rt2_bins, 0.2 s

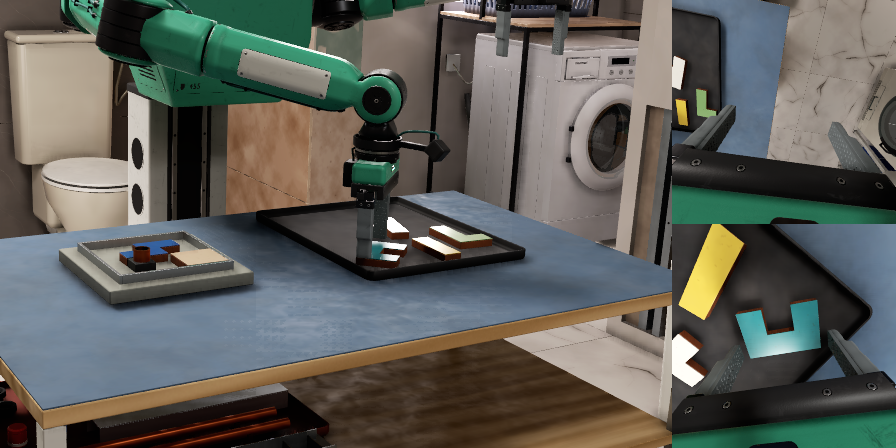R 718 -53 31, 0 0 -100, 71 -70 0, 100. L 567 343 281, 0 0 -100, 0 100 0, 110. Camera 2019 -911 476, -82 50 -26, 51 86 4

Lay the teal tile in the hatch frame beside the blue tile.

0 128 128 124 128 128 129 24 128 128 128 128 128 128 0
